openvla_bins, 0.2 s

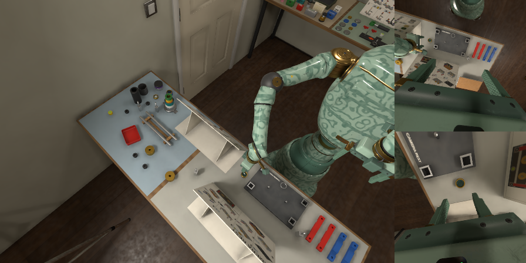R 260 179 1096, -1 48 88, -70 63 -35, 55. L 511 117 689, -2 48 87, 75 58 -31, 110. Base. Camera 1941, 2 -49 -87

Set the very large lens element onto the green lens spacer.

127 144 151 128 128 128 128 128 128 128 128 128 128 255 128 128 128
